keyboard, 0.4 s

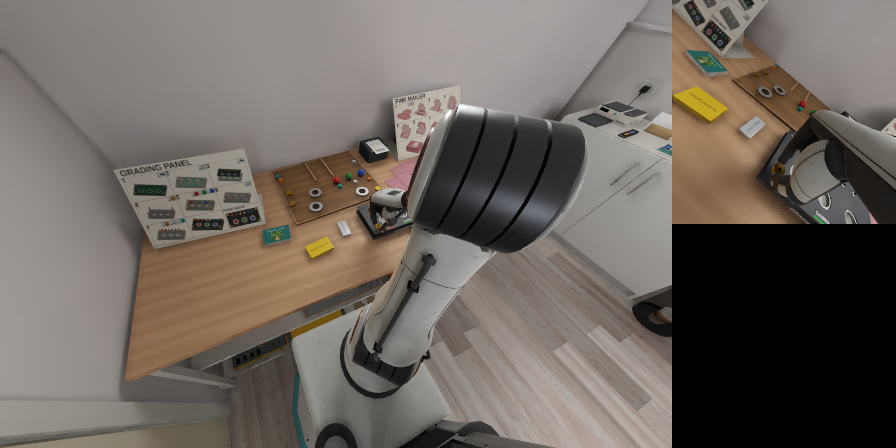R 160 656 526, -1 100 1, -52 -1 85, 8, tips 21 45 177, 22 87 178, 9 63 95, -14 59 84, -31 58 76. Base. Camera 732, 0 78 63, 100 0 0

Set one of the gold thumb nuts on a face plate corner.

> a1 f4 w1 x8
